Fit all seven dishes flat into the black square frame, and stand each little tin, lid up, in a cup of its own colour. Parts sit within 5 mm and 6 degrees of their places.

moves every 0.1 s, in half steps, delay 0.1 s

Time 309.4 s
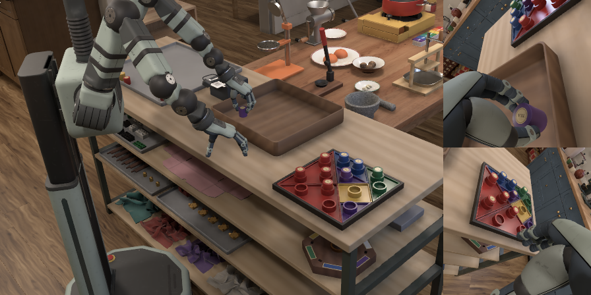C533 R486713578500600499599500512081t513490603i518589604m503590605r489590602e424621606 L499735668500600500409500541023t512480605i520444605m505444605r492464547e430635698

L511502394500524500500e529534490
L509504400498522499500e529538485
L506512414498518499500e531542486
L502522436501514498500e532544493
L501530465501508498500e530542503
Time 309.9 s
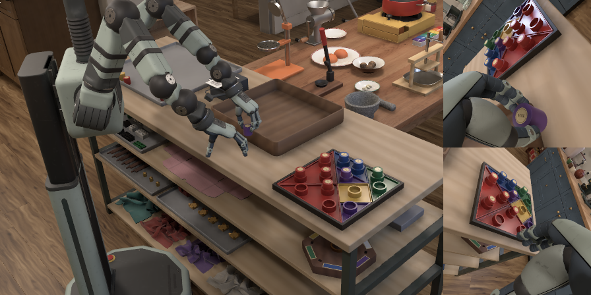C533 R486713577500600499599500512081t513490603i518589604m503590605r489590602e424621606 L501739645500600501418500557023t512480605i520444605m505444605r492464547e438645695

L499534488498504499500
L497520501
hold
L497500501
hold
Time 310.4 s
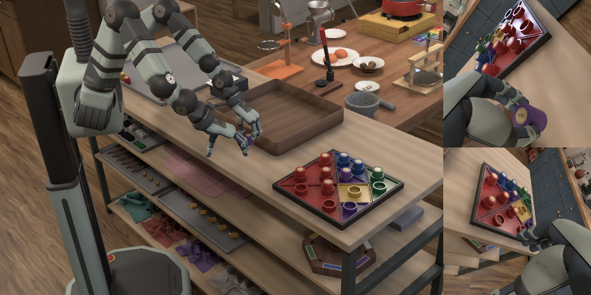C533 R486713578500600499599500512081t513490603i518589604m503590605r489590602e424621606 L502743644500600500418500557023t512480605i520444605m505444605r492464547e440649696

hold
B503496500
B507489500
B512480500
B518472500
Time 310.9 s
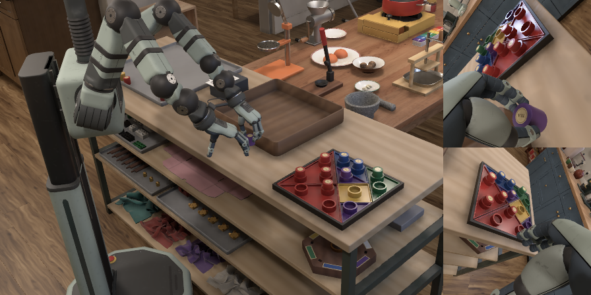C533 R488712575500600499599500512081t513490603i518589604m503590605r489590602e427621602 L504743641500600499418501557023t512480605i520444605m505444605r492464547e444649691

L501500494502500501500 B523465500
B526459500
B530454500
B533450500
B535445500
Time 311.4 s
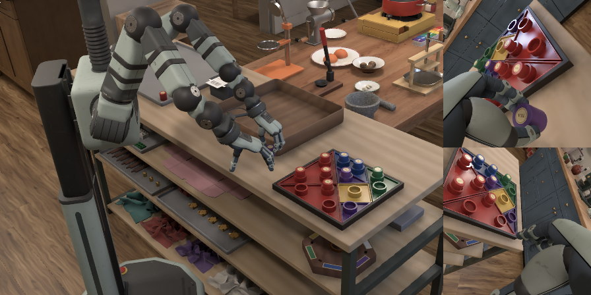C533 R509712550500600499599500512081t513490603i518589604m503590605r489590602e445621581 L525743616500600500418500557023t512480605i520444605m505444605r492464547e462649670

Lt502485496i499508497 B536444501
B537443501
L497498501 B537443500
B536444500
B535445500
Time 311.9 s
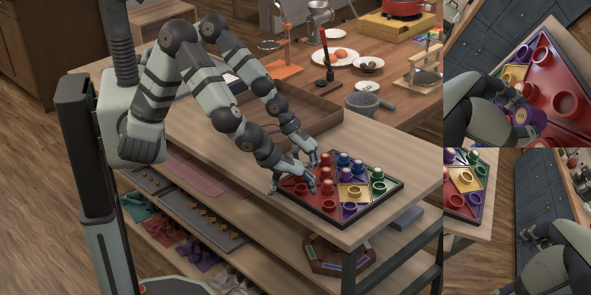C533 R533713521500600499599500512081t513490603i518589604m503590605r489590602e469621552 L549743588500600500418500557023t513480605i520444605m505444605r492464547e485649642

B532450500
B529455500
B526460500
B522466500
B517473500
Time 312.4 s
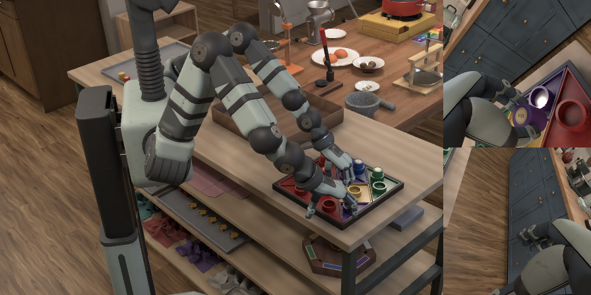C533 R549713502500600499599500512081t513490603i518589604m503590605r489590602e486620531 L565743568500600500418500557023t513480605i520444605m505444605r492464547e503649620

B512481500
B507489500
B503496500
hold
hold
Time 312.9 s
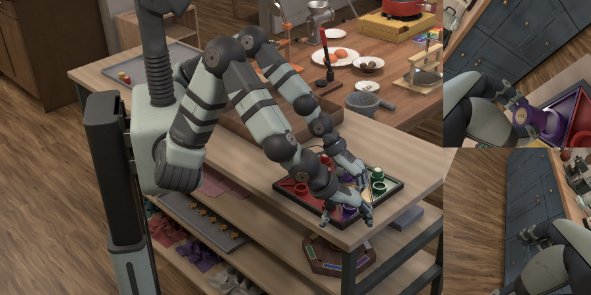C533 R553712498500600499599500512081t513490603i518589604m503590605r489590602e491620526 L568743564500600500418500557023t513480605i520444605m505444605r492464547e507649615

hold
hold
hold
hold
hold
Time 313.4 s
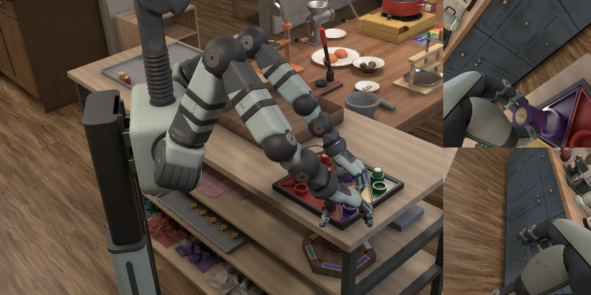C533 R553713497500600499599500512081t513490603i518589604m503590605r489590602e491621525 L569743563500600500418500557023t513480605i520444605m505444605r492464547e507649615

L496498503
L497502501
L500508500
L500510500
L499510502
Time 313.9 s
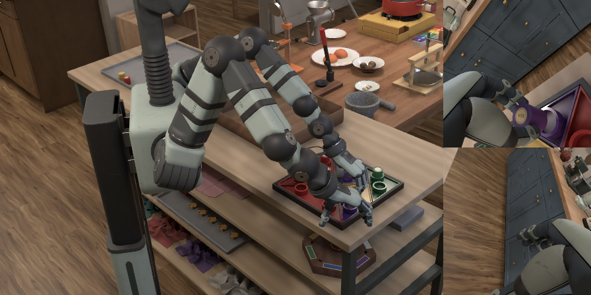C533 R553713497500600499599500512081t513490603i518589604m503590605r489590602e491621526 L569745563500600500418500557023t513480605i520444605m505444605r492464547e508650614

L499508502
L499508502499500502500
L497510501
L497510501
L500510500
